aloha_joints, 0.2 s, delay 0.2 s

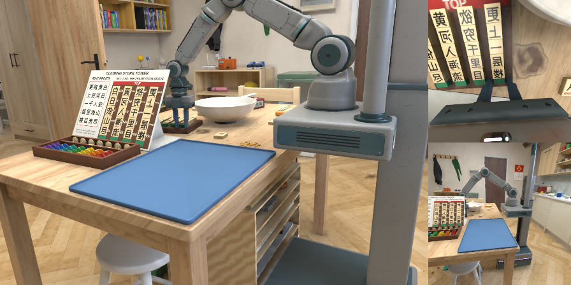R joints 1 52 6 88 -8 40 -94, 637 28 36, 1 -1 -100, -97 -22 -1, 31. Torso joints 496. Base. Camera -159 1058 334, 51 -81 -28, -85 -52 -5
[0.016, 0.903, 0.100, 1.539, -0.133, 0.697, -1.648, 0.28, 0.496, 0.000, 0.000, 0.000]

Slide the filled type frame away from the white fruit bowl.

[0.024, 0.858, 0.111, 1.548, -0.136, 0.736, -1.662, 0.28, 0.496, 0.000, 0.000, 0.000]
